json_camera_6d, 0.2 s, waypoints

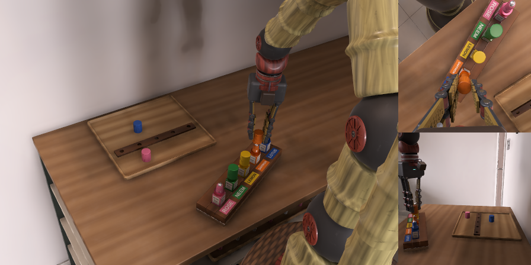R 165 0 1141, -4 76 65, -100 -5 0, 25. Base. Camera 878, 4 -76 -65
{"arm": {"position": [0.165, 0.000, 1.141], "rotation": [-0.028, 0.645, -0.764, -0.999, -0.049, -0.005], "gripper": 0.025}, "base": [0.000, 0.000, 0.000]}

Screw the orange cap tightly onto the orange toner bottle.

{"arm": {"position": [0.165, 0.005, 1.143], "rotation": [-0.029, 0.645, -0.763, -0.999, -0.050, -0.005], "gripper": 0.019}, "base": [0.000, 0.000, 0.000]}
